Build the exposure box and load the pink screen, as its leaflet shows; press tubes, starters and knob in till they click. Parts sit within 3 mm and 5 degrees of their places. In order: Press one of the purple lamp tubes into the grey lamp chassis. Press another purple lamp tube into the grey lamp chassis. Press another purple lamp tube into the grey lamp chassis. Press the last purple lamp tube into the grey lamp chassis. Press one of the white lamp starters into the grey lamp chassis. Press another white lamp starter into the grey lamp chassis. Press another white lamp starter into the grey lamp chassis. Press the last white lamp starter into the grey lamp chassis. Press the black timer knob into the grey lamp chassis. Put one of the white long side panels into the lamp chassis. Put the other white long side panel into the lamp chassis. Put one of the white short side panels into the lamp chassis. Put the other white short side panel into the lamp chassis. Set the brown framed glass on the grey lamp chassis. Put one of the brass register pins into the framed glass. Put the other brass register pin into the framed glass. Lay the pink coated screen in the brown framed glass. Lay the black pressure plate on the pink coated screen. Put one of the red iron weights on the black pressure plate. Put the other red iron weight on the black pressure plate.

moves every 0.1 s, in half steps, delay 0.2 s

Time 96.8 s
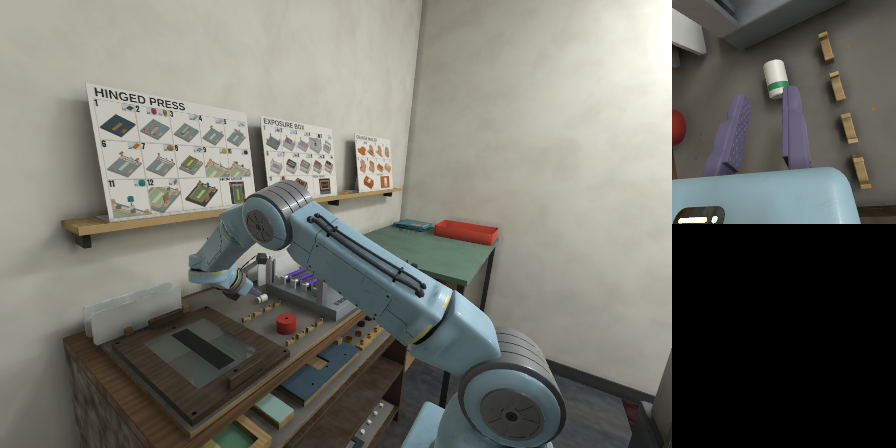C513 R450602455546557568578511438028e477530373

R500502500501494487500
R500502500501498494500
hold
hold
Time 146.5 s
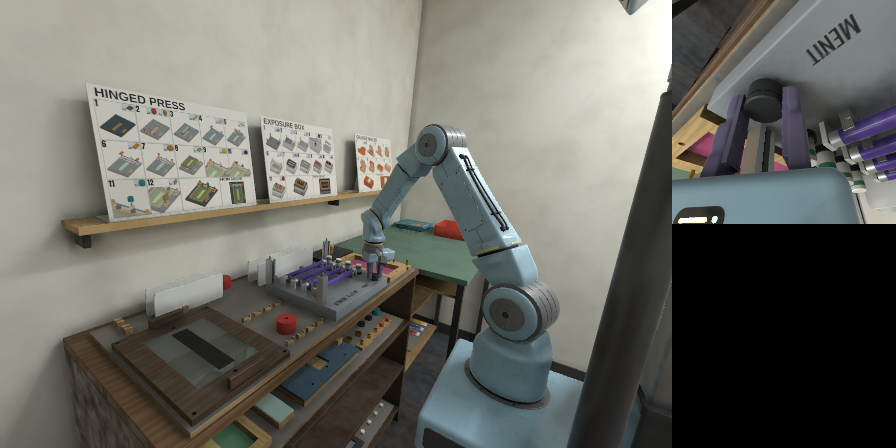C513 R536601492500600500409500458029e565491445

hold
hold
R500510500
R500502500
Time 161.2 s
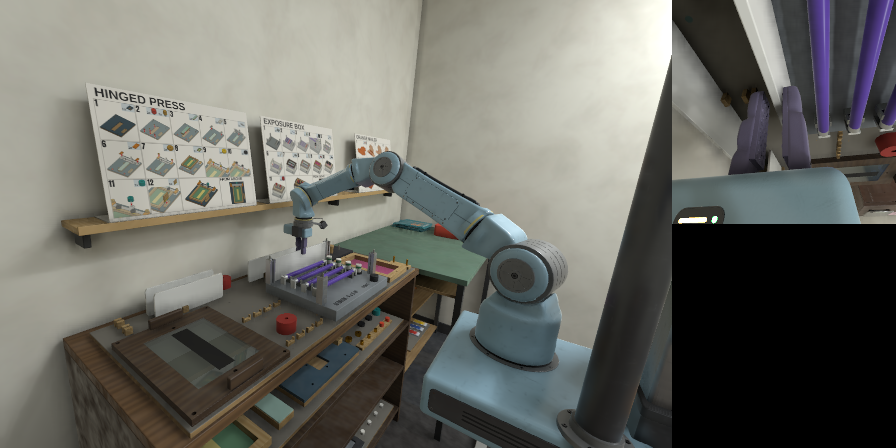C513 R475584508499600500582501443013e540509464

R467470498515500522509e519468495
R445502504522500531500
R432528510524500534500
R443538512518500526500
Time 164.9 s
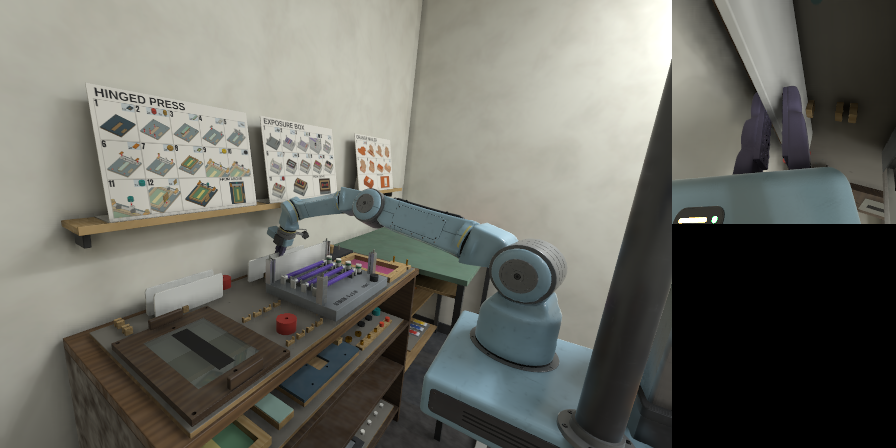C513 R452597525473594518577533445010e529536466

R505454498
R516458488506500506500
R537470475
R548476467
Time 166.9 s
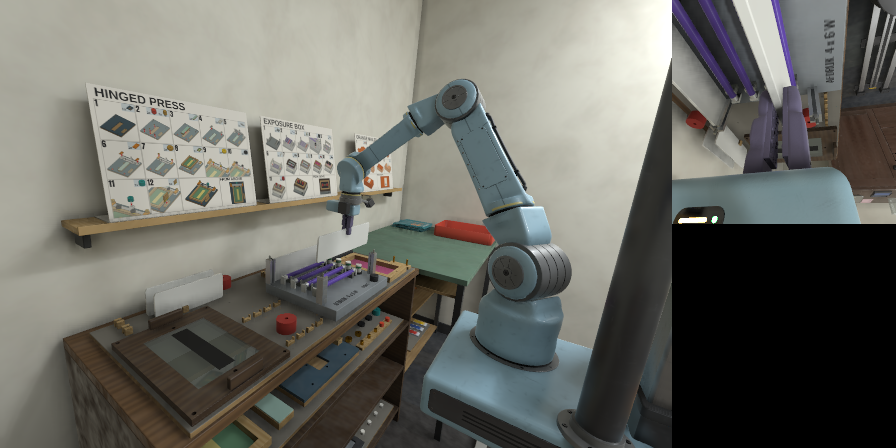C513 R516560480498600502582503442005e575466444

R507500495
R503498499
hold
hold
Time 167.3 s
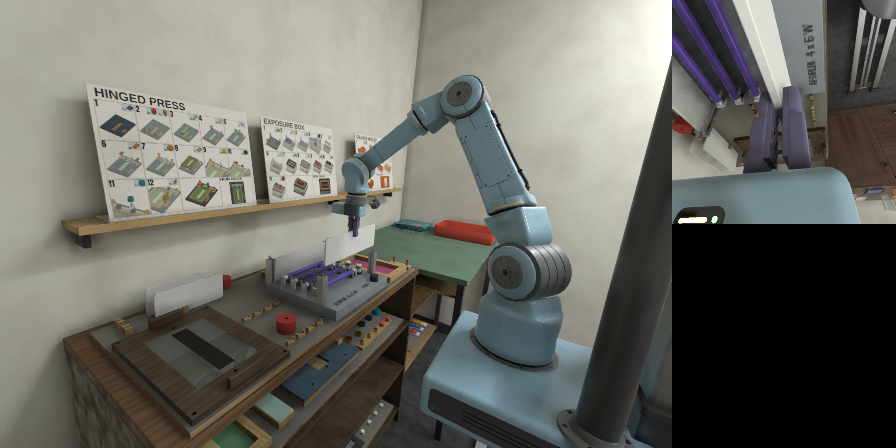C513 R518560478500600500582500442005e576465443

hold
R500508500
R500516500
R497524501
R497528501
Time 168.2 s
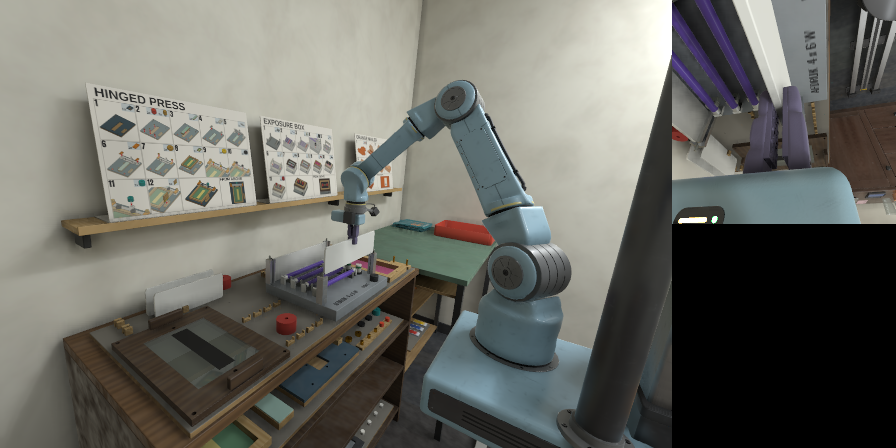C513 R518568478500600500582500442005e574468446

R500522500
R500514500
hold
hold
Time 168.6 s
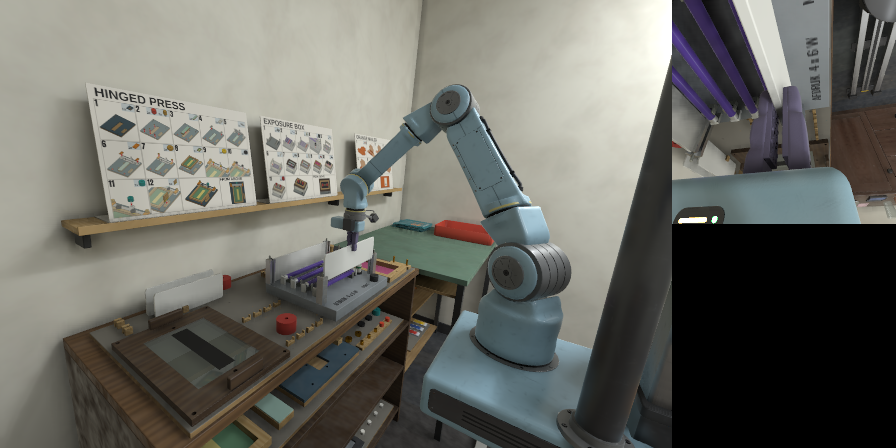C513 R518573478500600500582500442005e572470448

hold
R500508500
R500516500
R500526500
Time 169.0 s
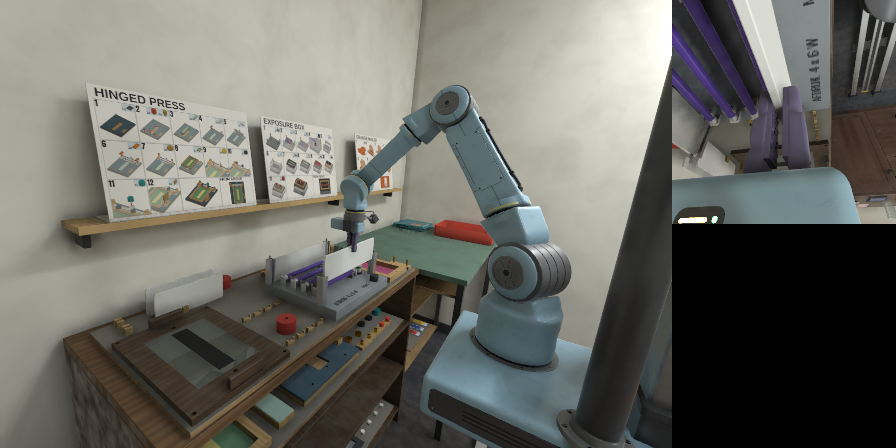C513 R518573478500600500582500442005e572470448

R501532498
R500536500
R500536500
R500532500
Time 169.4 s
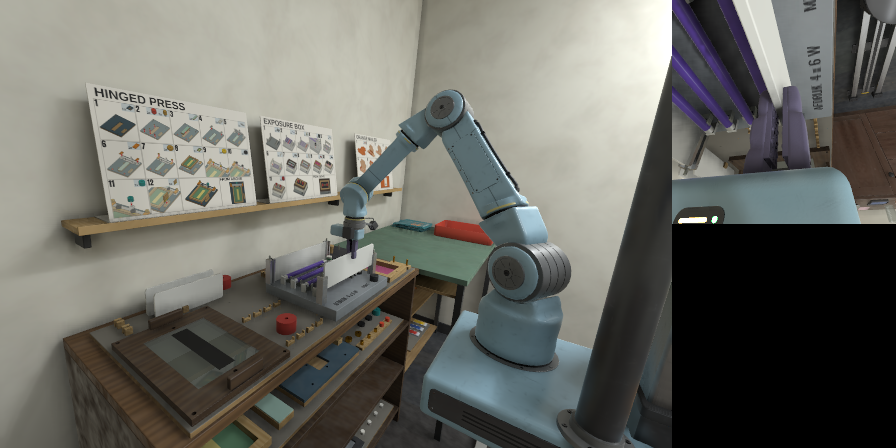C513 R518580478500600500582500442005e569473451

R500528500
R500520500
R500512500
hold
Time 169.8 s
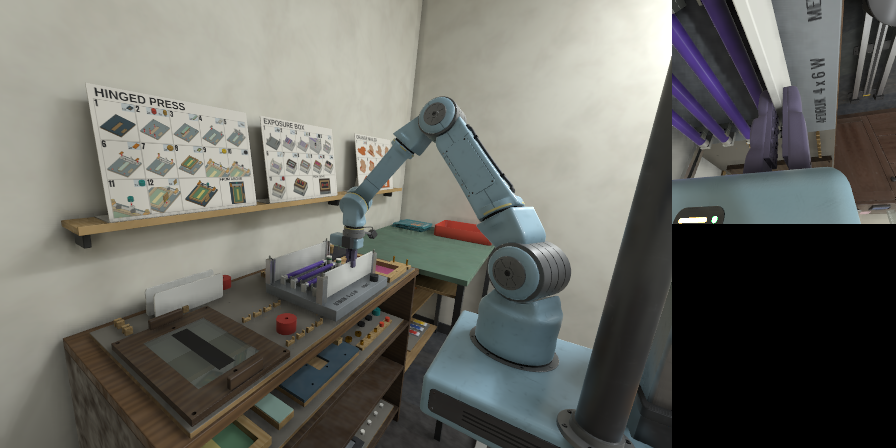C513 R518586479500600500582500442005e567476454

R500502500
hold
hold
R500500500500500500510
R500500500500500500507
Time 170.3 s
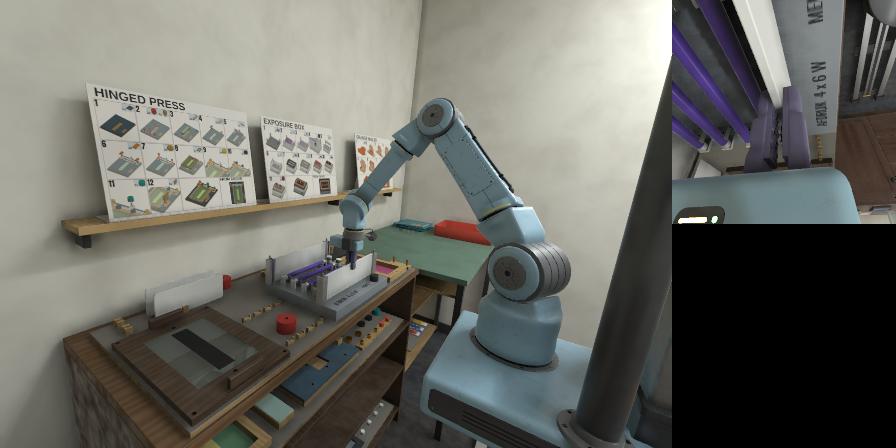C513 R518587478500600500582500442005e567476454

hold
hold
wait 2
R501496498
R503490499
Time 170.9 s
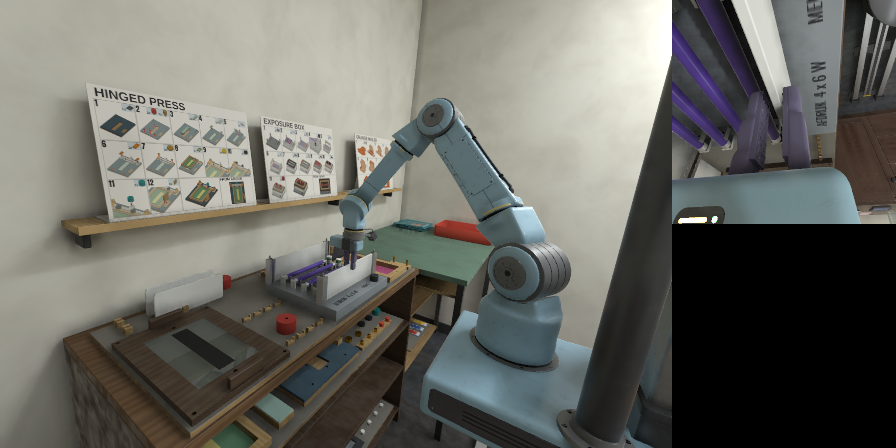C513 R518587478500600500582500442013e567476454

R509478500
R513464501
R513450501
R511446501
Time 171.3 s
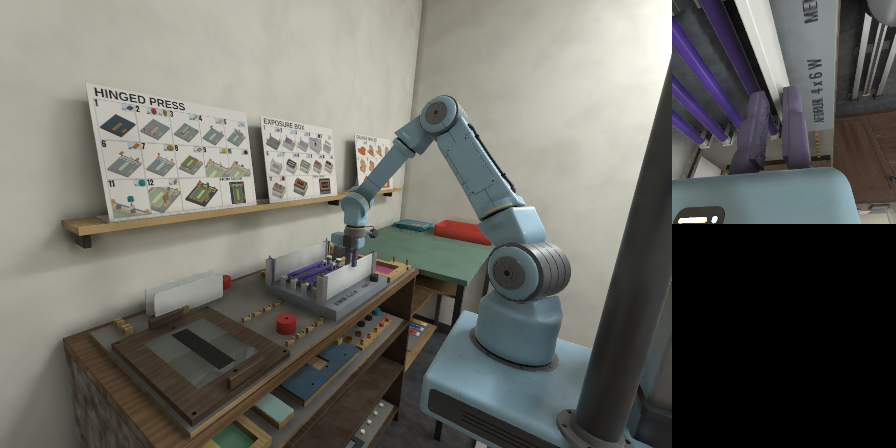C513 R520583478500600500582500442013e570473452

R508456502
R503470502
R500484500
R500492500
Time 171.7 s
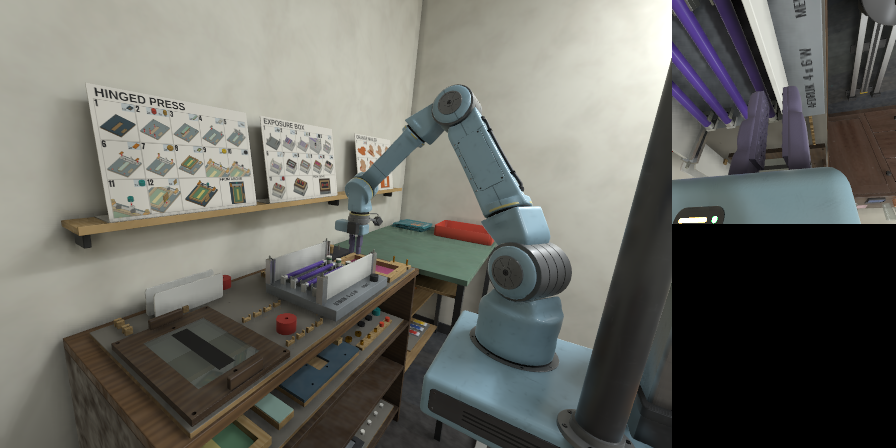C513 R521573479500600500582500442013e574469448

hold
hold
hold
B500503500
B500512500
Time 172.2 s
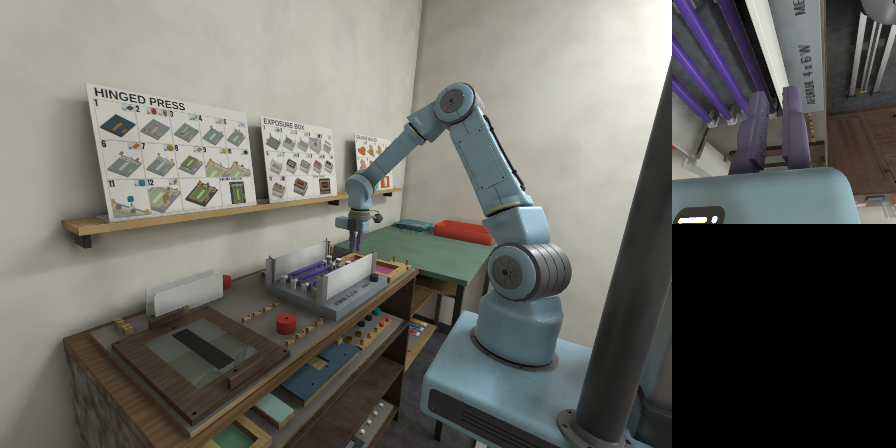C513 R521572479500600500582500442013e575469447

B500524500
B500536500
B500546500
B500553500
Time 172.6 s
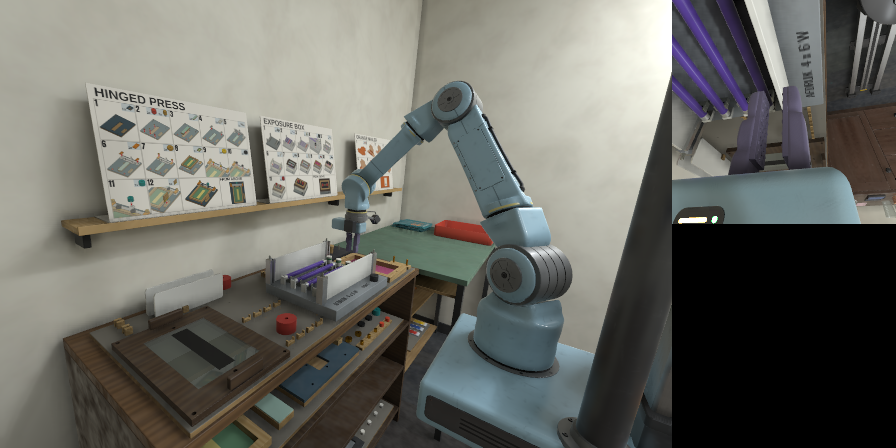C513 R516572471500600500582500442013e569469440

B500559500
B501560500
B501559500
B500556500
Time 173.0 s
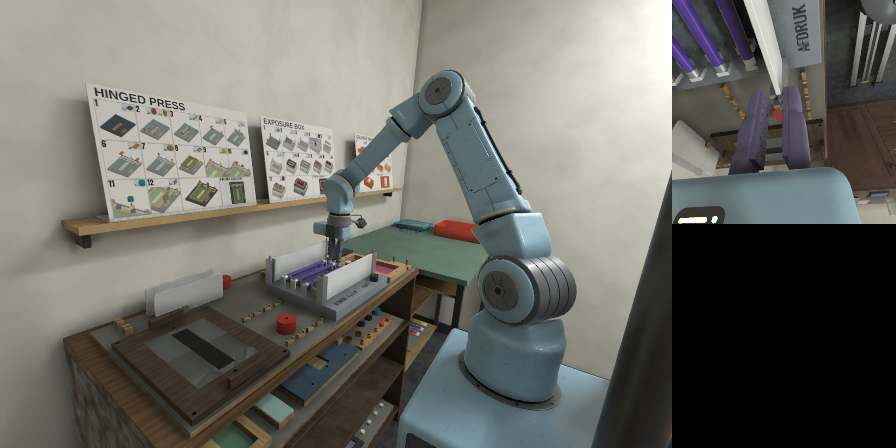C513 R502572450500600500582500442013e555469419

B500552500
B500543500
R501500503 B500533500
B500521500
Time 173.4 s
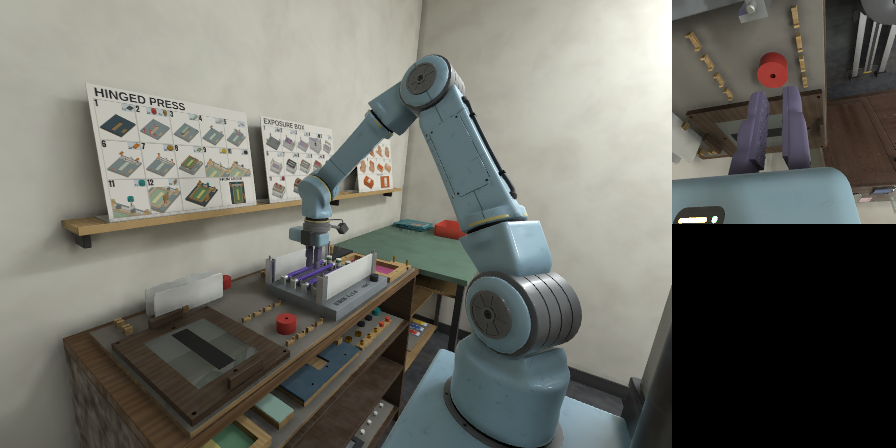C513 R489572431500600500582500442013e542469400

B500509500
hold
hold
hold
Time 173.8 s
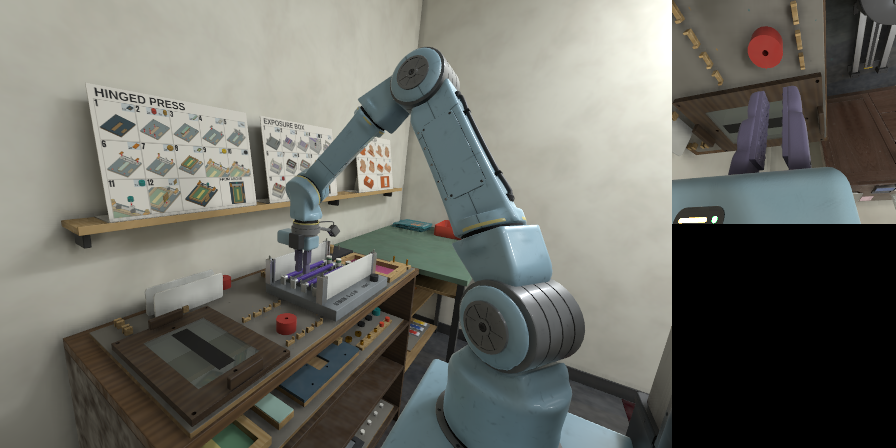C513 R486572427500600500582500442013e539469396

hold
hold
R483504502502500501500
R462508506503500504500
R431512512503500506500
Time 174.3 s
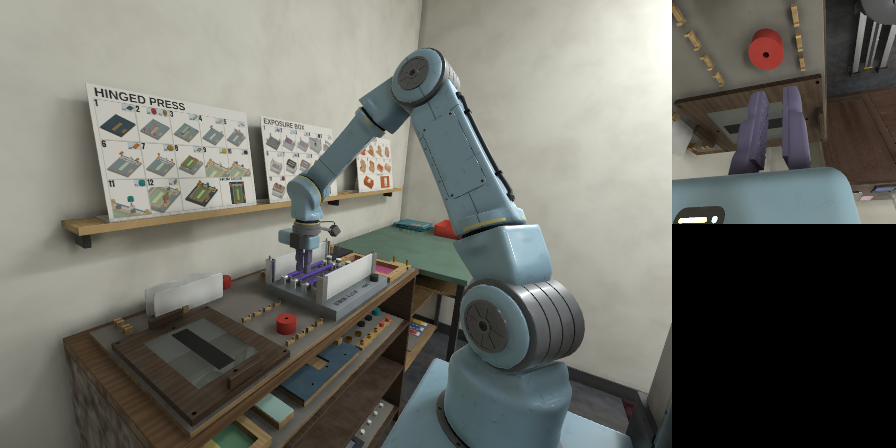C513 R486572427500600500582500442013e538469396

R408516517505500507507
R391520519507500508500
R385522521509500509500
R385522521508500511500
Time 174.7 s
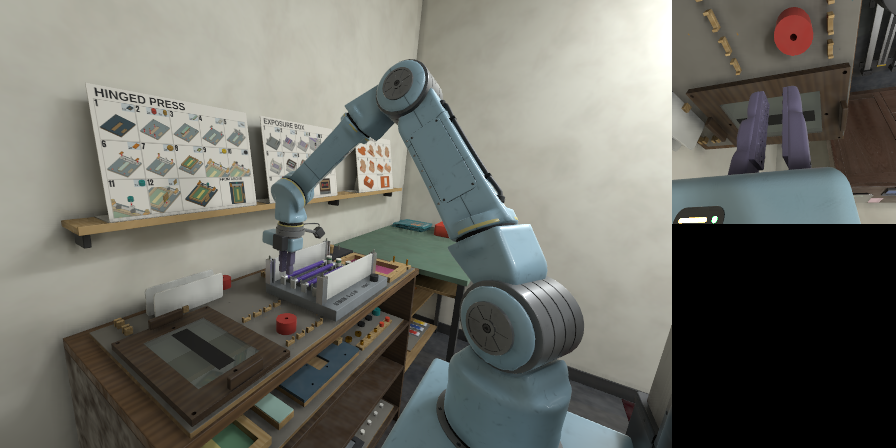C513 R469575430495600503582506442020e527477400

R383522522508500511500
R380522522509500512500
R384520520509500512500
R391520519508500511500
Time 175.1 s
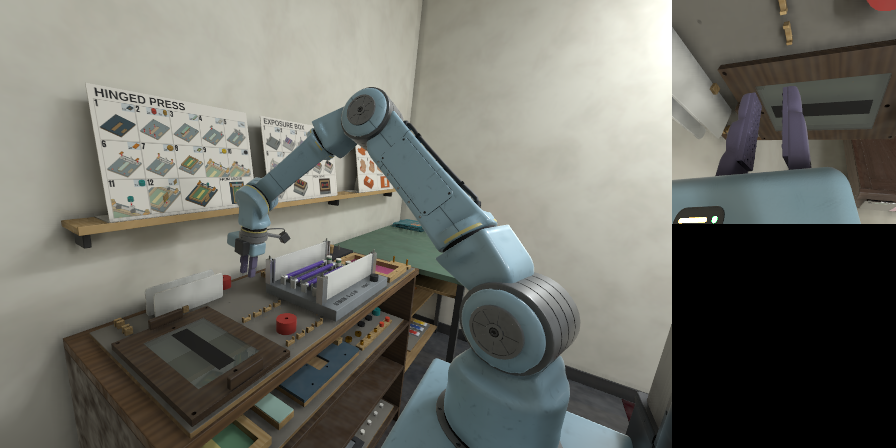C513 R443580434488599508581515443020e511489403

R398518519507500508500
R425514515505500507500
R454508509504500505500
R478502506503500504500
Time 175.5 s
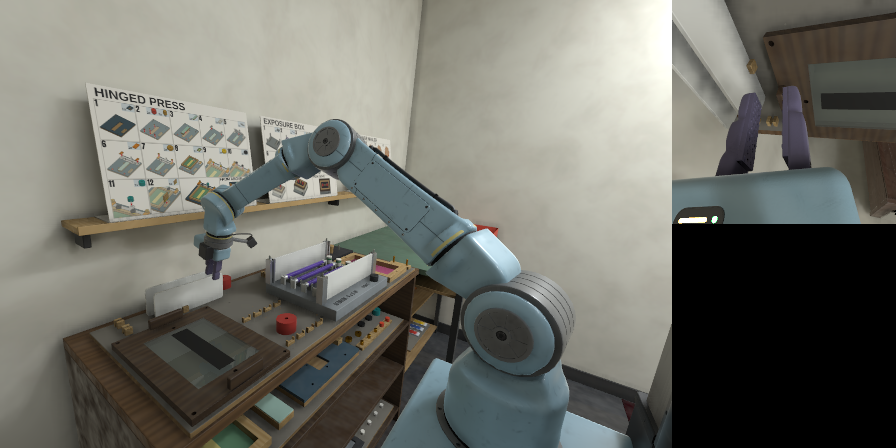C513 R420584438481597513579523444020e498504402

R487502502
hold
hold
hold
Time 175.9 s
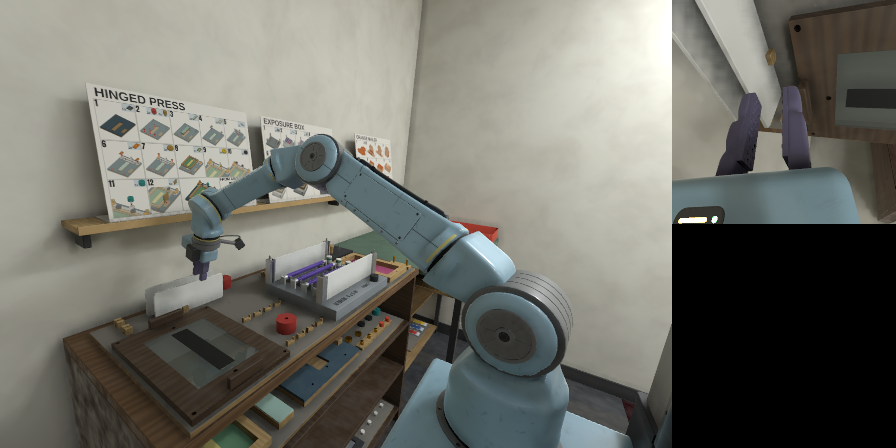C513 R415585439479597514579525444020e496506402

R491506509
R477514517502500501500
R465528526
R461534529
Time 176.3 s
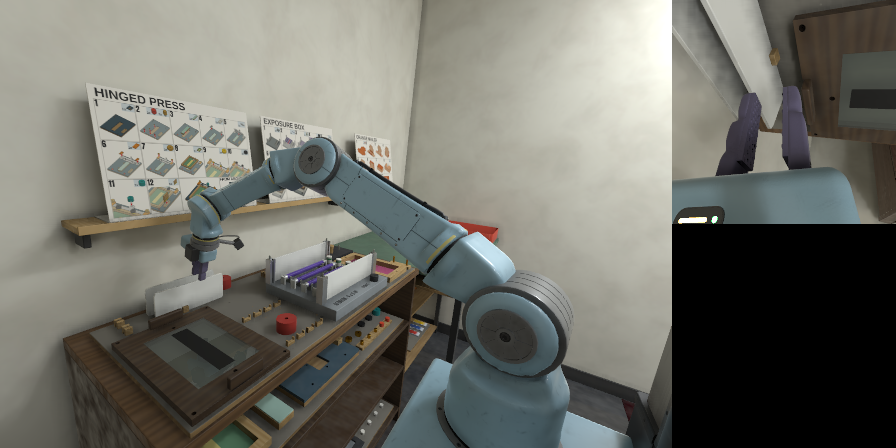C513 R413586441479597515579526444020e494510403

R469540524
R481540514
R486532508
R488522509
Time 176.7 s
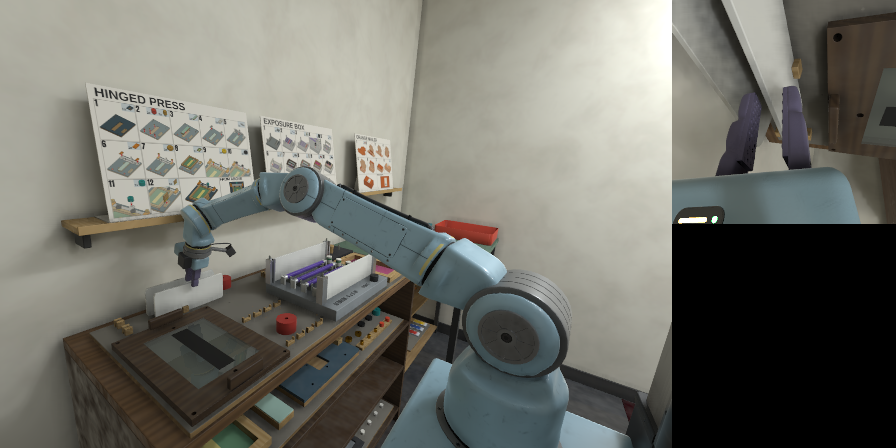C513 R406594446479597515579526444020e488524403

R491512509
R493504505
hold
hold
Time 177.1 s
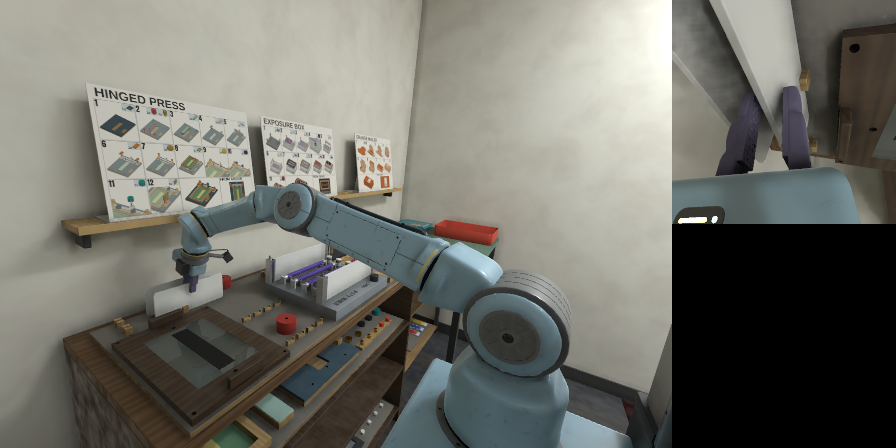C513 R404597447478597515579526444020e485530403

R499500502500500500480
hold
hold
hold
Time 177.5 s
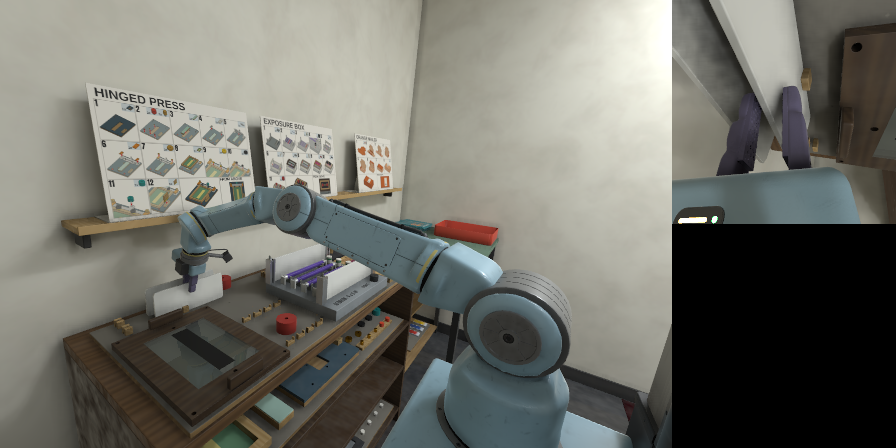C513 R404597447479597515579526444012e485531403

hold
hold
hold
R493502505
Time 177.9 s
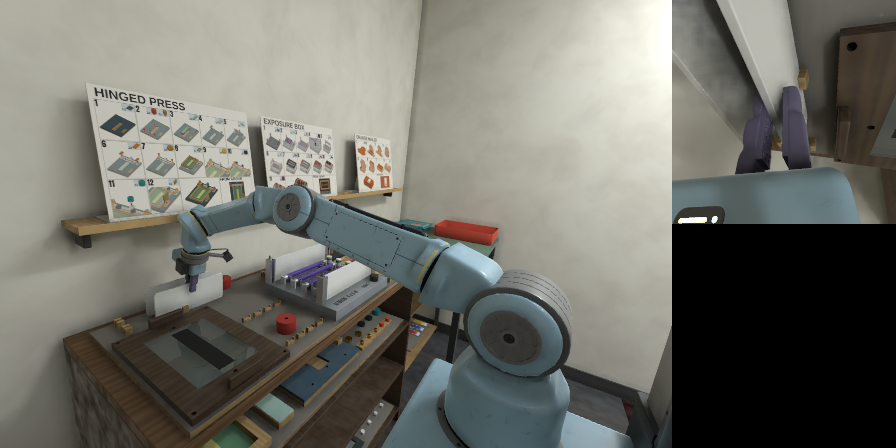C513 R405597447480597514579524444008e485531403

hold
hold
R493496505504500505500
R492488507
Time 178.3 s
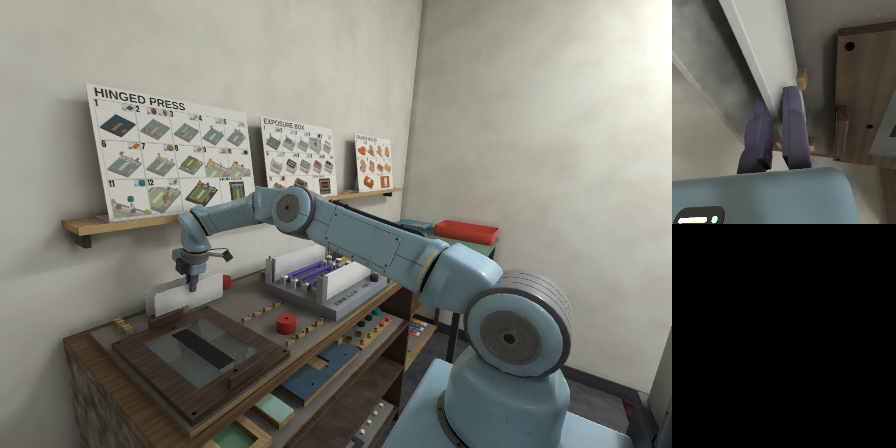C513 R405597447481597513580524444008e485531403

R492474507
R492460507
R498454508503506506500
R509454512501512507500
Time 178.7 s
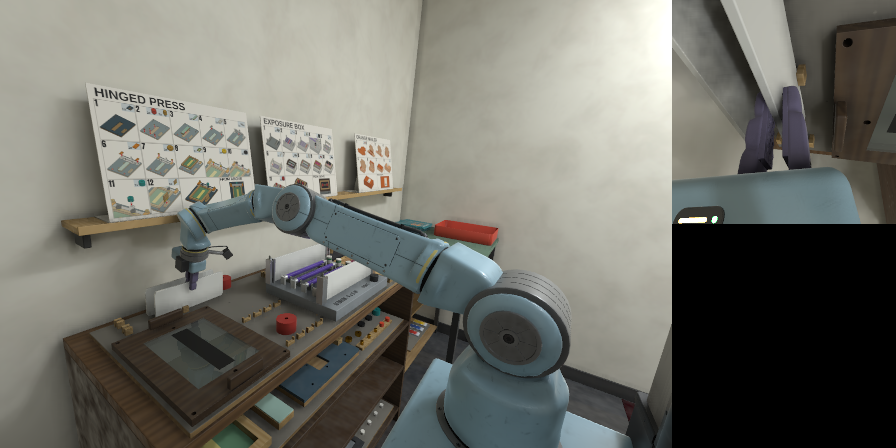C513 R405593446481597513580523444007e485529402

R542466512494526503500
R569470516488544500500
R592474519485558498500
R605474522482566499500
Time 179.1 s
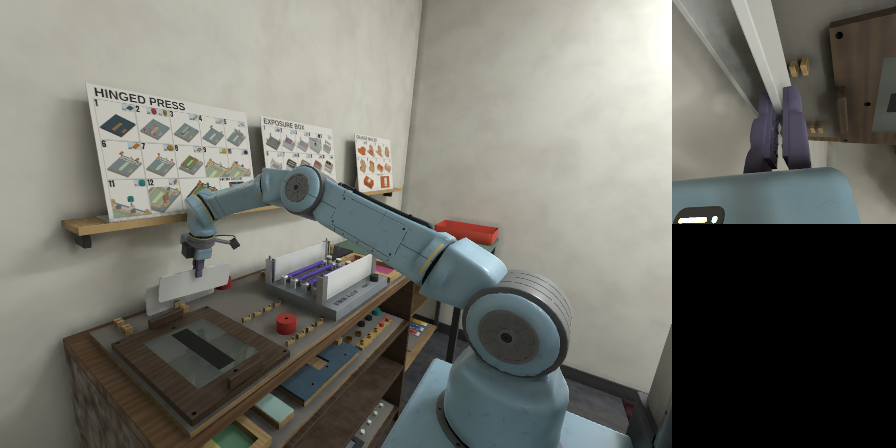C513 R413585449481597513566522429005e492517404

R609468522483568497500
R609458522484568496500
R604450519486564497500
R601446520487564495500
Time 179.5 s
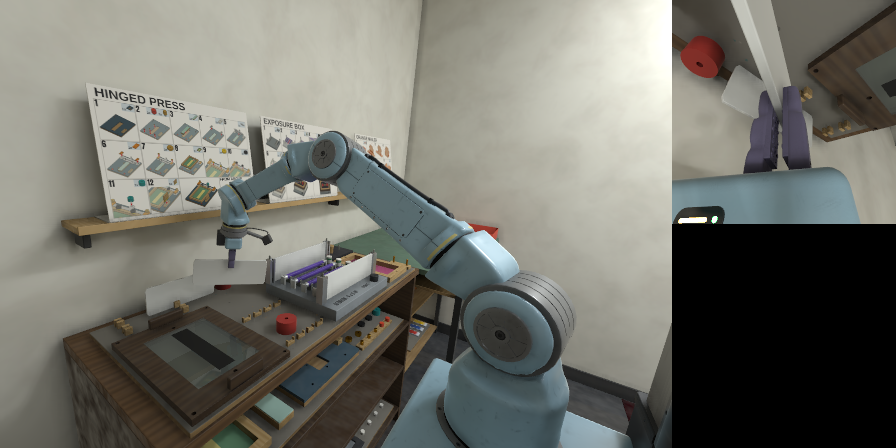C513 R436578454488599509522511403005e505500407

R601442520488564493500
R600444521490564494500e552450492
R597452520490562494500
R588464519492556493500
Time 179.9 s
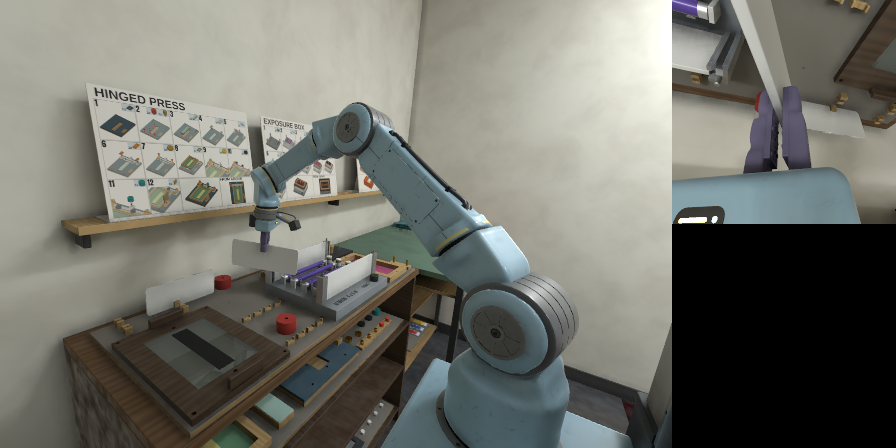C513 R459566459495600505474503404005e517487405

R564478513494540494500
R539490508496524495500
R519498506497514496500
R508500502
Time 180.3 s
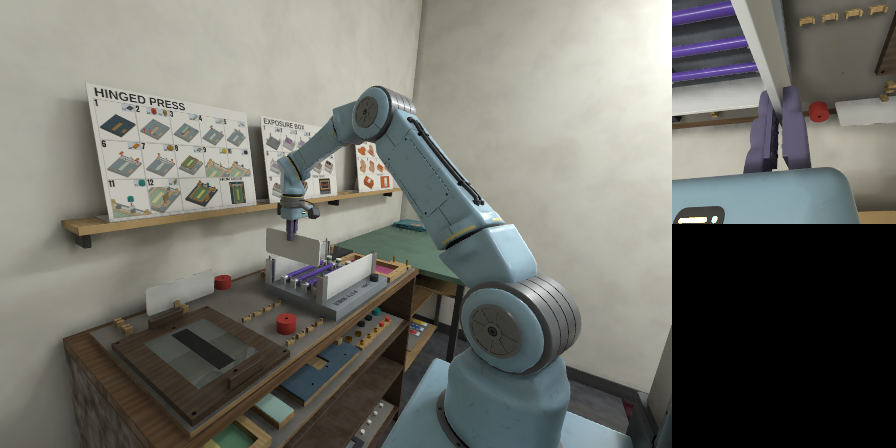C513 R473561462499600501445500417005e523482404

R503498499500502500500
R500498500
hold
hold
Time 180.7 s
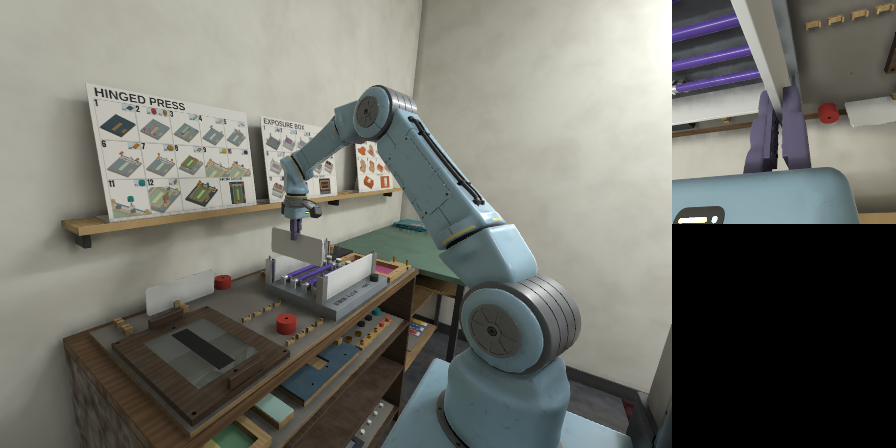C513 R475561462500600500442500418005e523481404

R500508500
R500516500
R500524500
R500526500
R500526500
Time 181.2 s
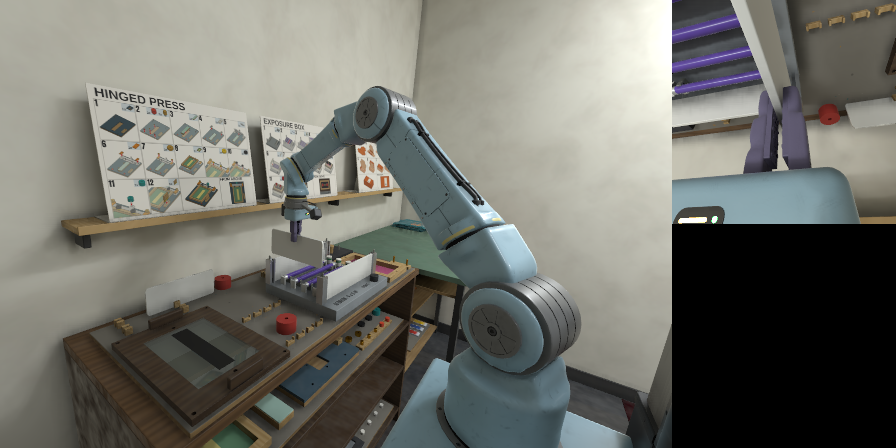C513 R475563462500600500442500418005e523483405

R499526502
R500528500
R500528500
R500520500
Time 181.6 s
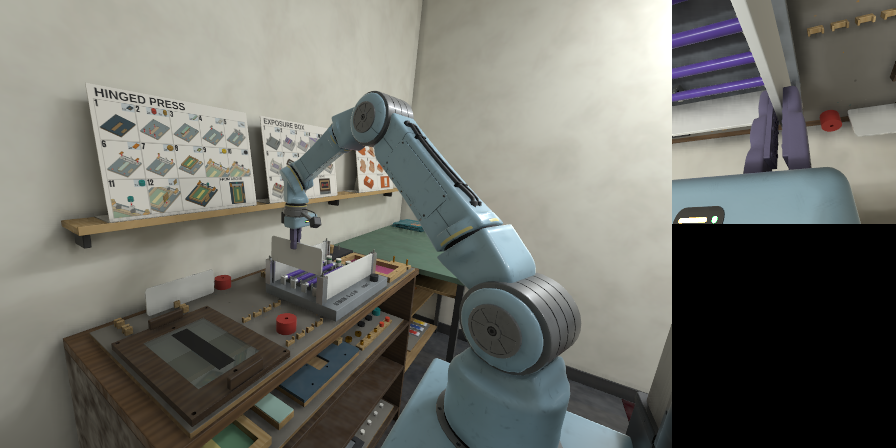C513 R474569463500600500443500418005e522485406

R500514500
hold
hold
hold
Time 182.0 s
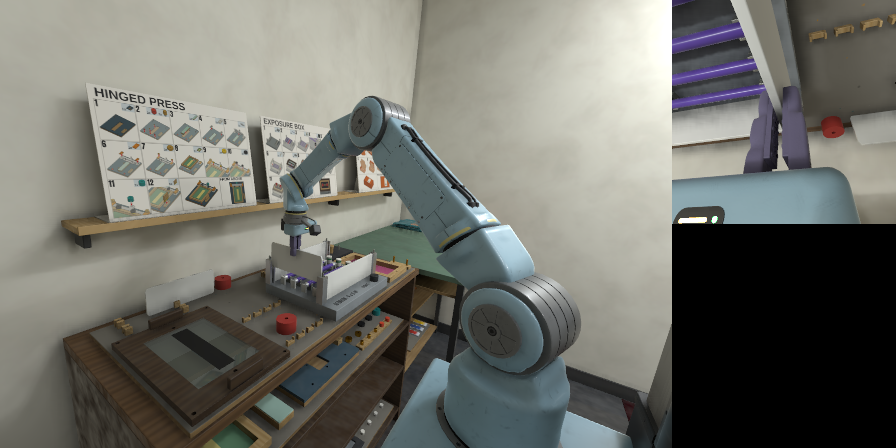C513 R474574463500600500442500418005e521486407

R500506500
R500516500
R500526500
R500532500
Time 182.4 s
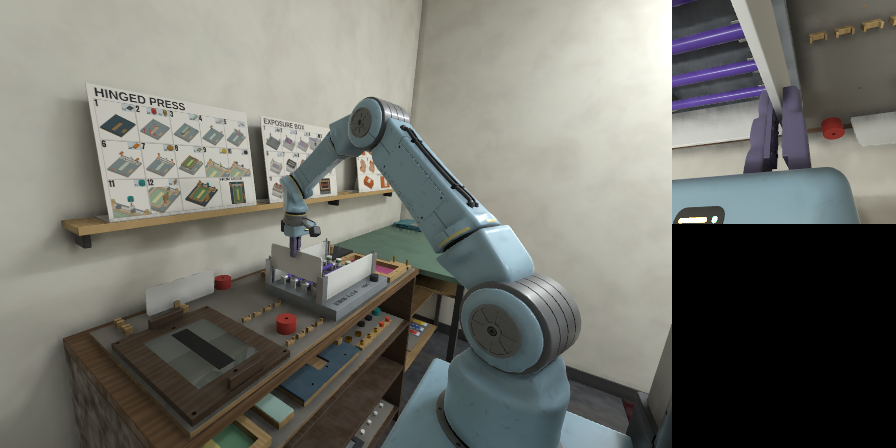C513 R474575463500600500443500418005e521487408

R500536500
R501538498
R501534498
R500528500
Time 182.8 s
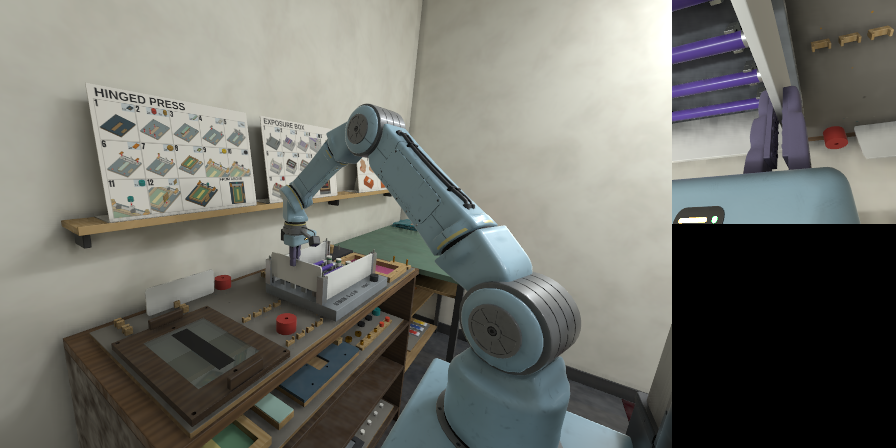C513 R474583463500600500443500418005e519490410

R500520500
R500514500
hold
hold
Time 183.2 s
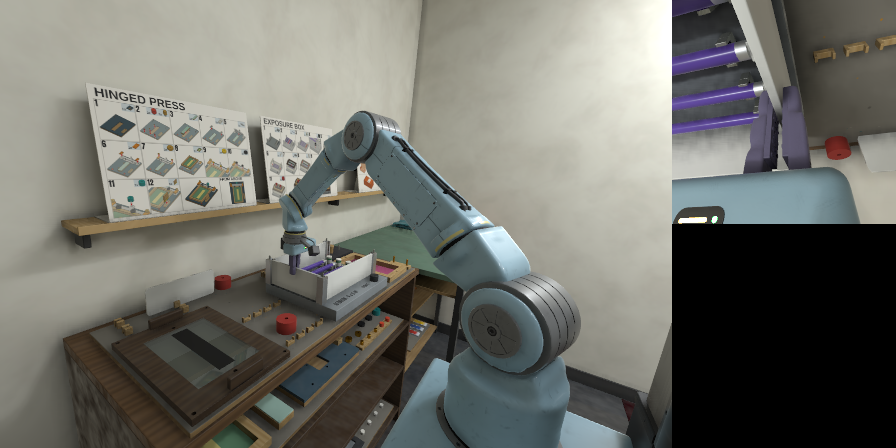C513 R474588463500600500442500418005e518492411

R500502500500500500510
R500502500500500500507
R500500500
hold
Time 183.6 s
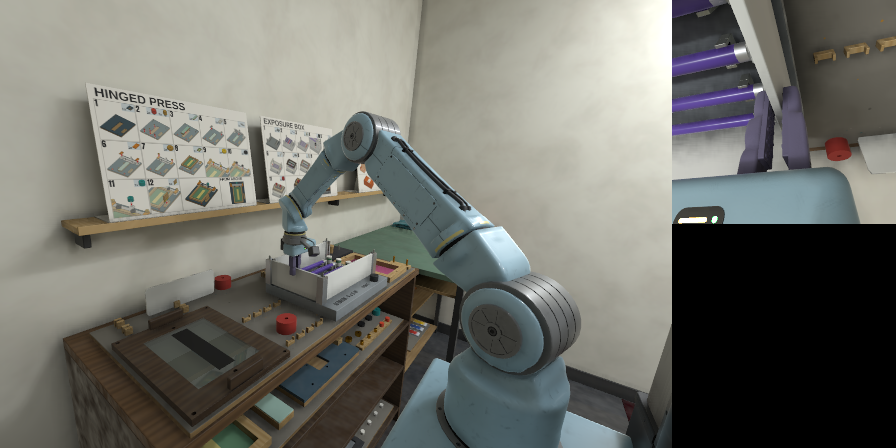C513 R474588462500600500443500418013e518492411

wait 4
R500496500
R498490499
R498480499
R499468497
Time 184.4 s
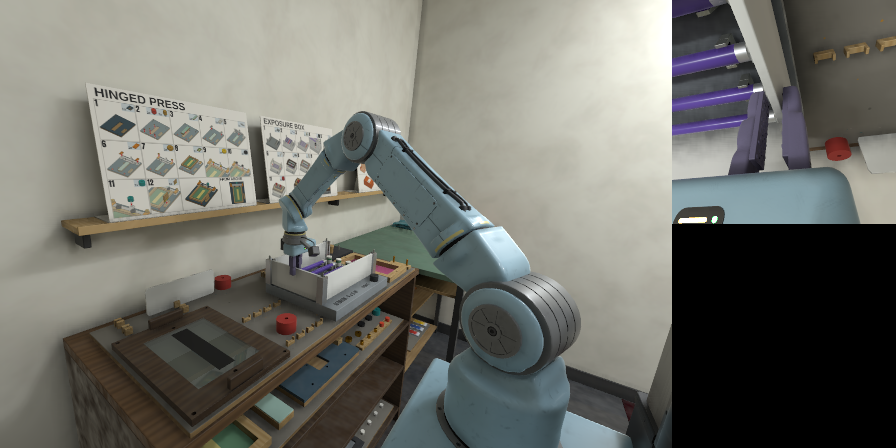C513 R474587462500600500442500418013e518492411

R501458498
R500454500
R500464500
R500476500
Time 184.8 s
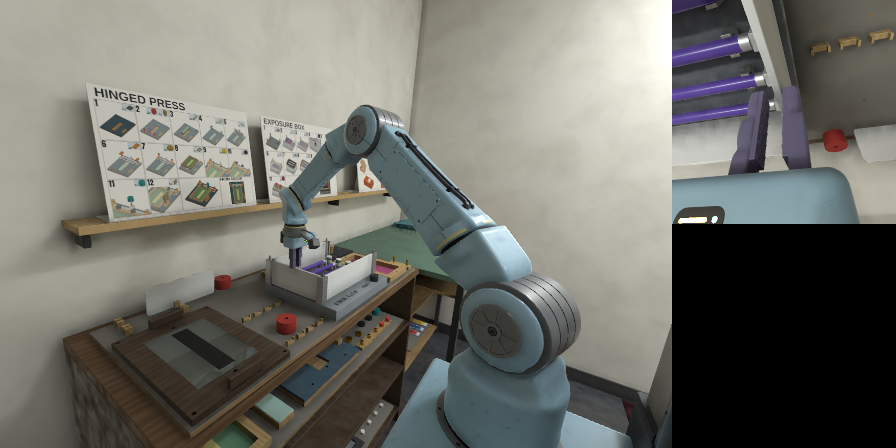C513 R474578462500600500442500418013e520488408

R499486502
R500494500
hold
hold
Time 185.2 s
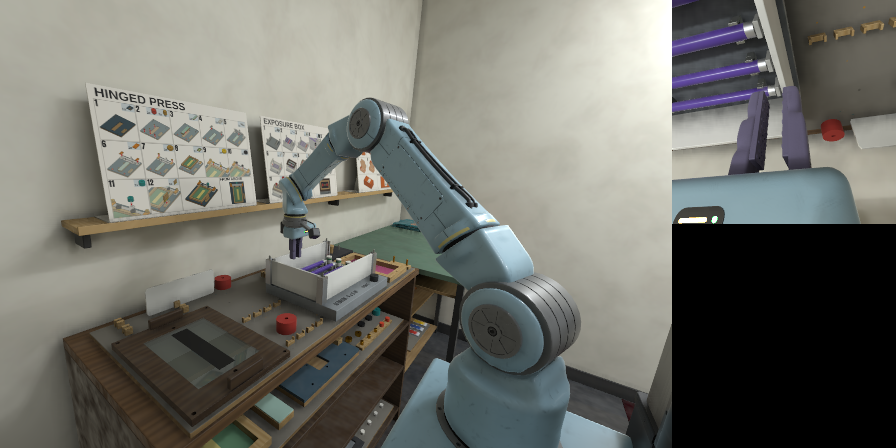C513 R474575462500600500443500418013e520486407

B500498500
B500490500
B500476500
B500463500
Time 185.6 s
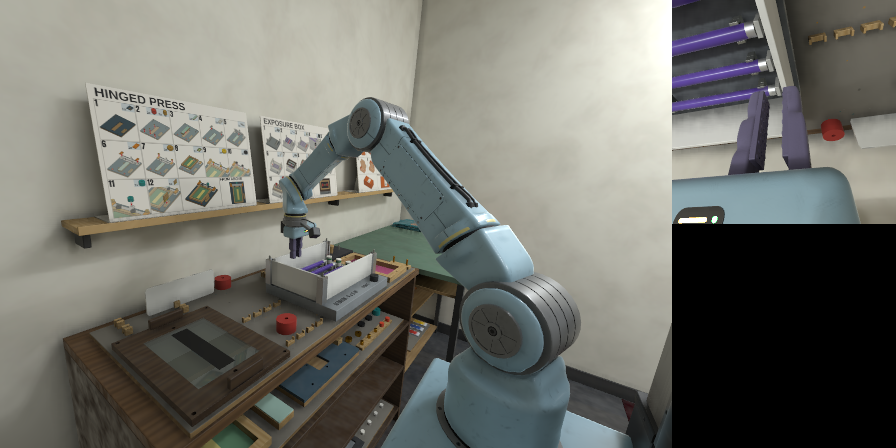C513 R475575463500600500443500418013e521486408

B500459501
B500466501
B500481500
hold
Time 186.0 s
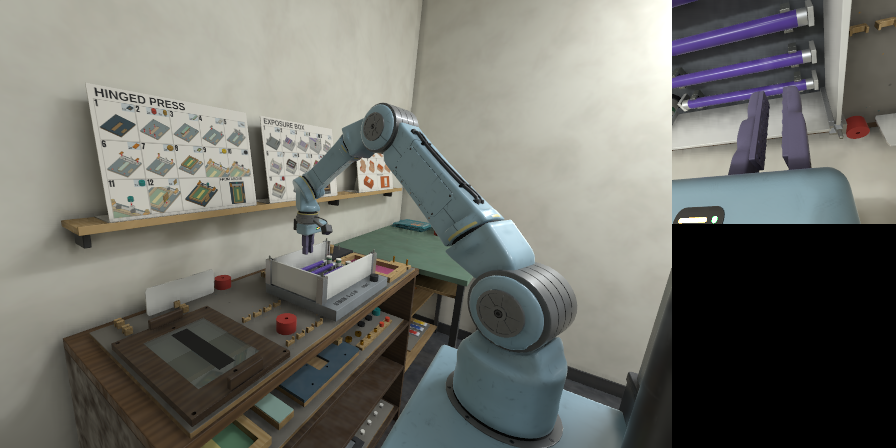C513 R484575477500600500443500418013e530486422

hold
hold
hold
hold
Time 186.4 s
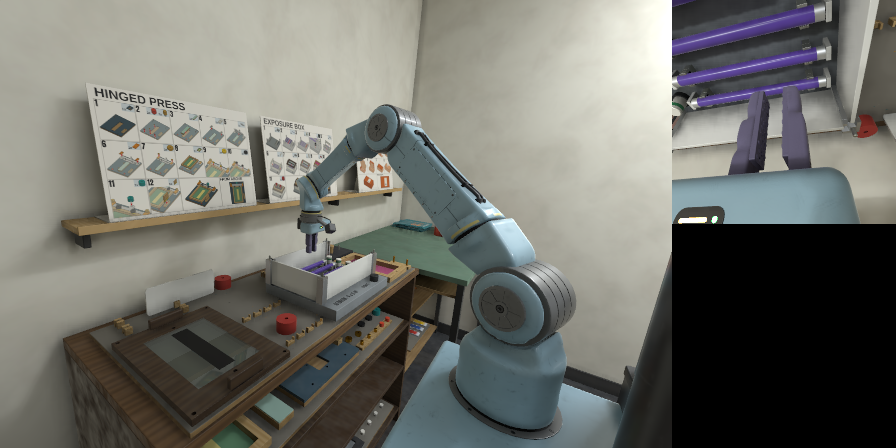C513 R484575477500600500443500418013e531486423

R497500498500498500500
R483502493501490503500
R465502485504480505500
R437504474510462508500
R410506464512448511511
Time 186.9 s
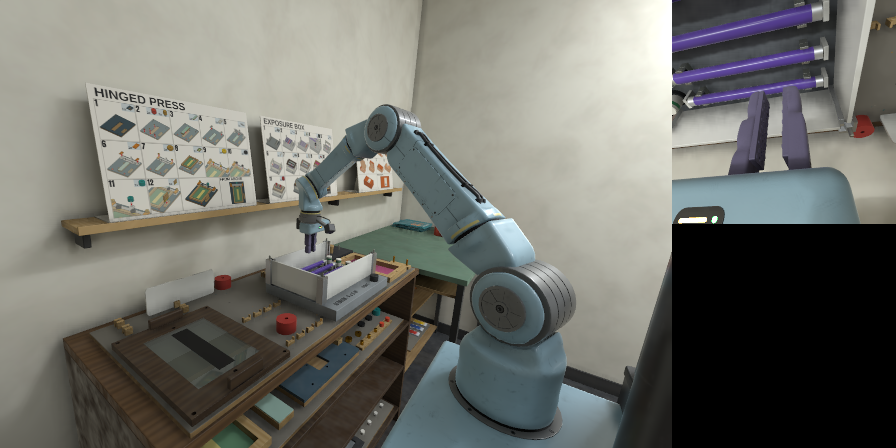C513 R482575476499600501447500415013e530486422

R395508458515440511500
R392510456517436510500
R390518455519438511500
R390526459520440509500
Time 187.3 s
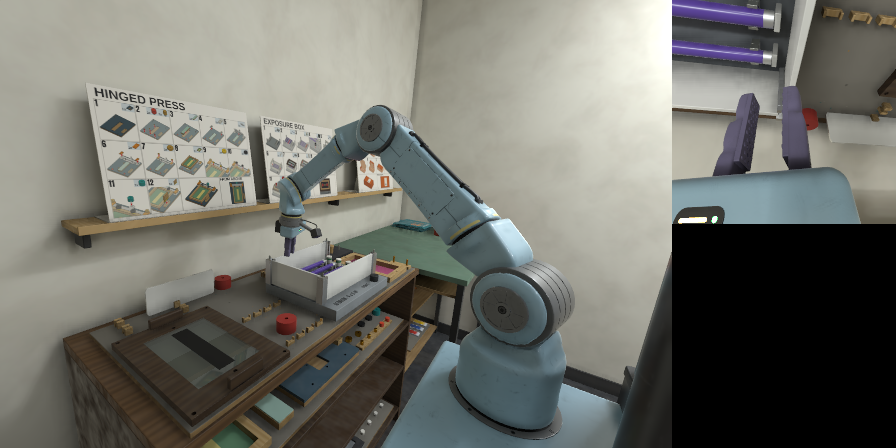C513 R462576468490599508485507401024e523489419

R391530462521440507500
R389534461524442506500
R391534462527442506500
R390528459528442504500
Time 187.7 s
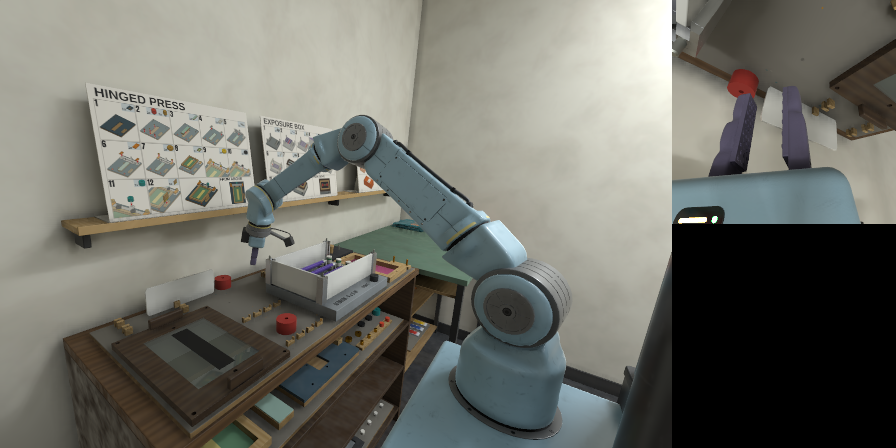C513 R438582459478596516530522407024e511498416

R393514461528444504500
R404502467527450501500
R430498474521464500500
R457498483513478501500
